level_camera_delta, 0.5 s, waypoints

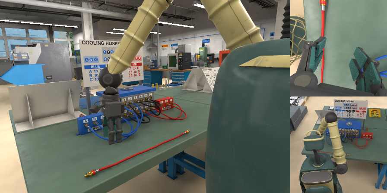R -141 295 652, -4 100 -1, -46 -1 89, 64. Base. Camera 391, -1 21 98, 100 3 0

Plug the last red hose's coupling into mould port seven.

R467538412499472500500 B500500500
